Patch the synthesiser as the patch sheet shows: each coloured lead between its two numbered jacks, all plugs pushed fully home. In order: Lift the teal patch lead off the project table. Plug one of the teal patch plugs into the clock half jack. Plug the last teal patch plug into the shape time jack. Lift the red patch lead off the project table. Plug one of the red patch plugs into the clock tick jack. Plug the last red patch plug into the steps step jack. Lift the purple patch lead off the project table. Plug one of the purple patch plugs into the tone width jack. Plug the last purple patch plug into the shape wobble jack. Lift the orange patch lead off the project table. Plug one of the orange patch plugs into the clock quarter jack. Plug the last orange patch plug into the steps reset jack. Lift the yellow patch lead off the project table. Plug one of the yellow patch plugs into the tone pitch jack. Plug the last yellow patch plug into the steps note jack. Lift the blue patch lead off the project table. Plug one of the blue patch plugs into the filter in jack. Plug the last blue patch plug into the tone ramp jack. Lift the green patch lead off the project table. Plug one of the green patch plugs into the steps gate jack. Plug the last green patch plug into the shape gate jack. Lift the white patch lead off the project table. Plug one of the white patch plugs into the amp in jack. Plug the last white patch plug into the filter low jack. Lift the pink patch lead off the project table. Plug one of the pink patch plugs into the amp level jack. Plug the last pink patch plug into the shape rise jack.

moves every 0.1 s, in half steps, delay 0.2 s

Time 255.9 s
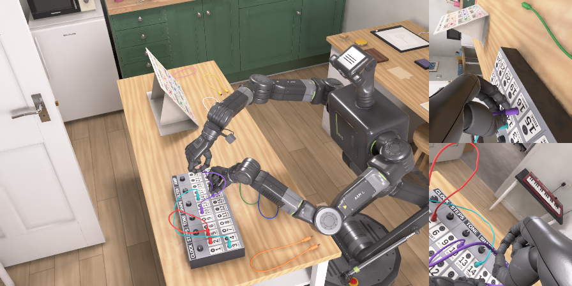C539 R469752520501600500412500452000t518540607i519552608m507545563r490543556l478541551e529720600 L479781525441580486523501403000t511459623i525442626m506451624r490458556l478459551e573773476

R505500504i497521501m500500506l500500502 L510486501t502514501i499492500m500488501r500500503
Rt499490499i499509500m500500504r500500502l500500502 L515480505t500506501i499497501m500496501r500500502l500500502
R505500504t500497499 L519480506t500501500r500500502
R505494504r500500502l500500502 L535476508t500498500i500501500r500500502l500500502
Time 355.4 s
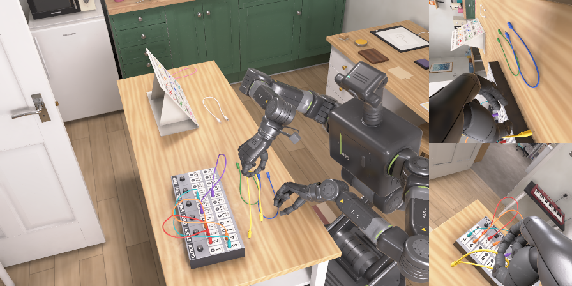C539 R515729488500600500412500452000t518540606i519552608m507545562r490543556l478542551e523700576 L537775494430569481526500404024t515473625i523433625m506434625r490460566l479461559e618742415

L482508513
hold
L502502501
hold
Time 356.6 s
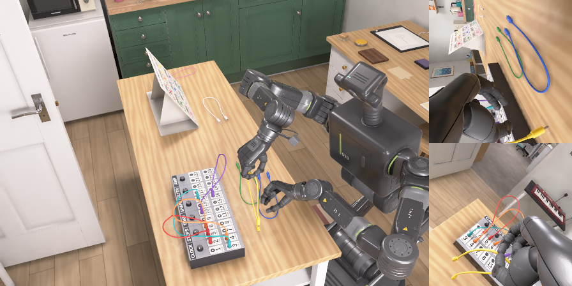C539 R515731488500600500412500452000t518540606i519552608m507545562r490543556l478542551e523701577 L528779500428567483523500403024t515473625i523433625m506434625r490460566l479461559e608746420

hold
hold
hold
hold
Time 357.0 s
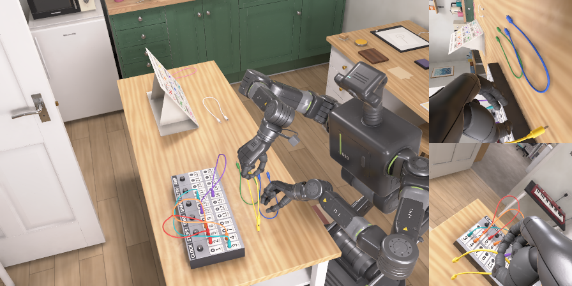C539 R515731488500600500412500452000t518540606i519552608m507545562r490543556l478542551e523701577 L528779500428567482523500403024t515473625i523433625m506434625r490460566l479461559e608746420

hold
hold
hold
hold
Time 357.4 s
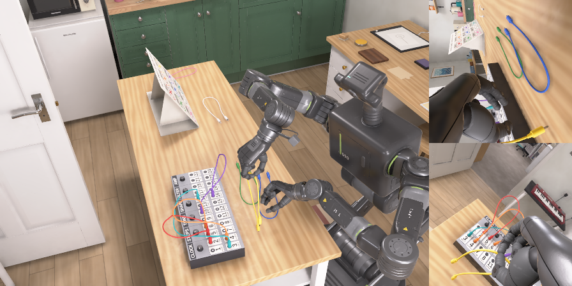C539 R515731488500600500412500452000t518540606i519552608m507545562r490543556l478542551e523701577 L528779500428567482523500403024t515473625i523433625m506434625r490460566l479461559e608746420

hold
hold
hold
hold
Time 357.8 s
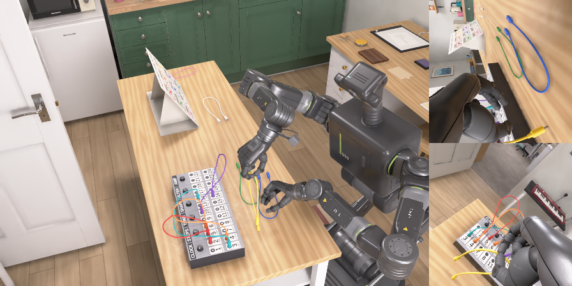C539 R515731488500600500412500452000t518540606i519552608m507545562r490543556l478542551e523701577 L528779500428567482523500403024t515473625i523433625m506434625r490460566l479461559e608746420

hold
hold
hold
hold
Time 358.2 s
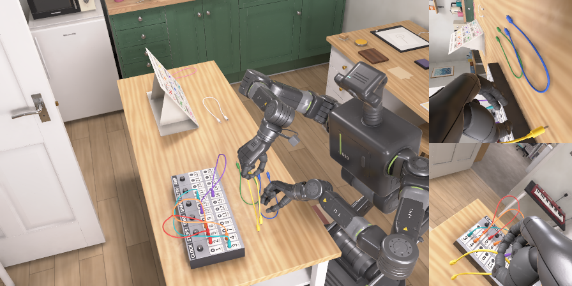C539 R515731488500600500412500452000t518540606i519552608m507545562r490543556l478542551e523701577 L528779500428567482523500403024t515473625i523433625m506434625r490460566l479461559e608746420

hold
hold
hold
hold
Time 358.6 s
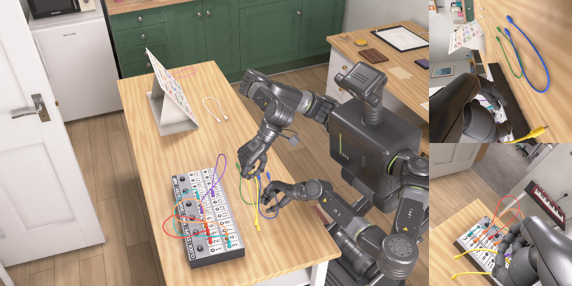C539 R515731488500600500412500452000t518540606i519552608m507545562r490543556l478542551e523701577 L528779500428567482523500403024t515473625i523433625m506434625r490460566l479461559e608746420

hold
hold
hold
hold
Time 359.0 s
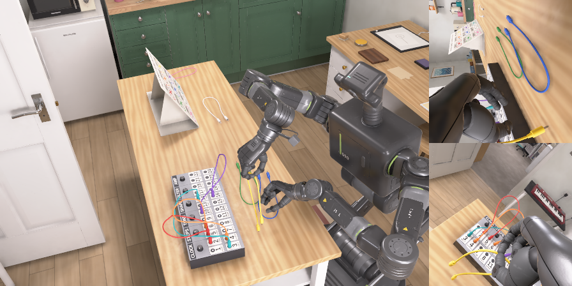C539 R515731488500600500412500452000t518540606i519552608m507545562r490543556l478542551e523701577 L528779500428567482523500403024t515473625i523433625m506434625r490460566l479461559e608746420

hold
hold
hold
hold
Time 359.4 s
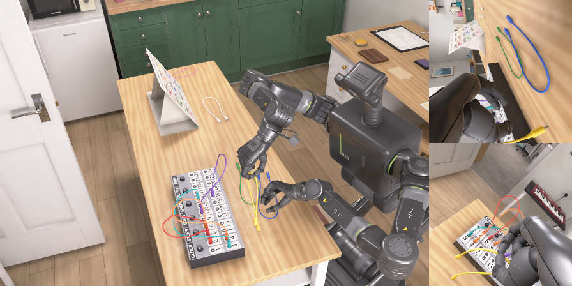C539 R515731488500600500412500452000t518540606i519552608m507545562r490543556l478542551e523701577 L528779500428567482523500403024t515473625i523433625m506434625r490460566l479461559e608746420

hold
hold
hold
hold
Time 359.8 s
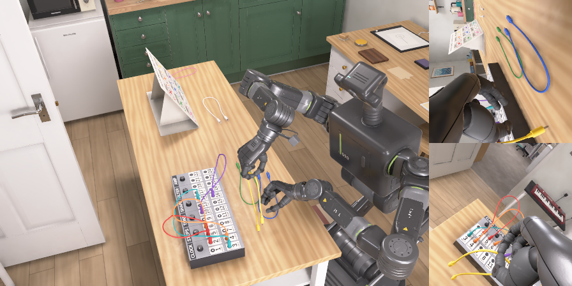C539 R515731488500600500412500452000t518540606i519552608m507545562r490543556l478542551e523701577 L528779500428567482523500403024t515473625i523433625m506434625r490460566l479461559e608746420

hold
L495510488504500497500
L490522476508500493500
L483534464511500488500
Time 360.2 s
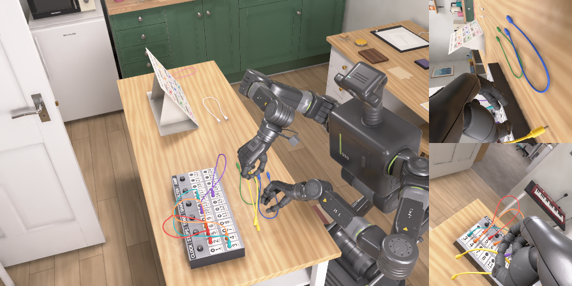C539 R515731488500600500412500452000t518540606i519552608m507545562r490543556l478542551e523701577 L528779500428567482523500403024t515473625i523433625m506434625r490460566l479461559e608746420

L480538457514500487500
L479536464510500490500
L479534475508500493500
L481528490
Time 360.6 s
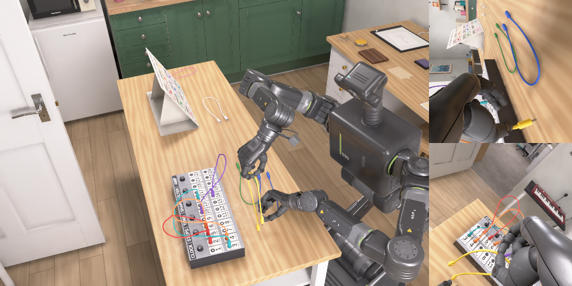C539 R515731488500600500412500452000t518540606i519552608m507545562r490543556l478542551e523701577 L525785494433573488524506403024t515473625i523433625m506434625r490460566l479461559e612747418

L484524496
L488518501
L491514500
hold
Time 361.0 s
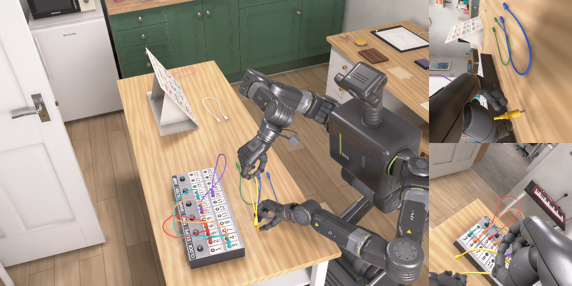C539 R515731488500600500412500452000t518540606i519552608m507545562r490543556l478542551e523701577 L521791490435575491524509403024t515473625i523433625m506434625r490460566l479461559e612748418

hold
hold
hold
L501502503
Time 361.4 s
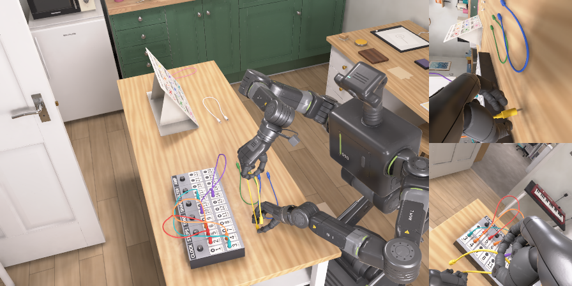C539 R515731488500600500412500452000t518540606i519552608m507545562r490543556l478542551e523701577 L519793490435575491524508403024t515473625i523433625m506434625r490460566l479461559e611749418

hold
hold
hold
hold
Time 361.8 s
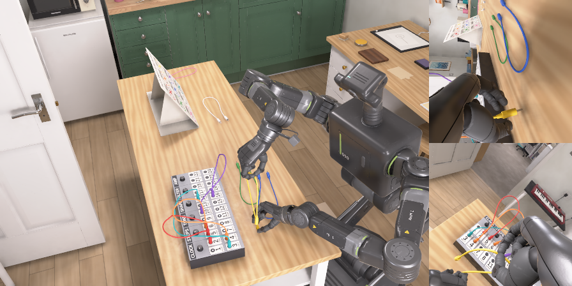C539 R515731488500600500412500452000t518540606i519552608m507545562r490543556l478542551e523701577 L519793490435575491524508403024t515473625i523433625m506434625r490460566l479461559e611749418

hold
hold
hold
hold
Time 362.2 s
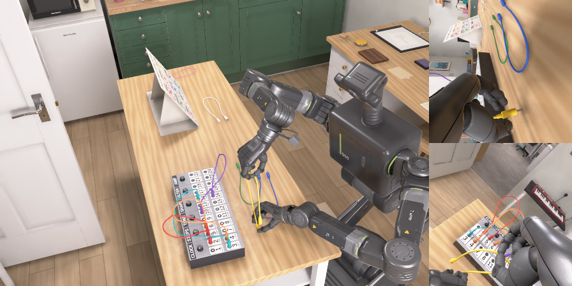C539 R515731488500600500412500452000t518540606i519552608m507545562r490543556l478542551e523701577 L519793490435575491524508403024t515473625i523433625m506434625r490460566l479461559e611749418

hold
hold
hold
hold
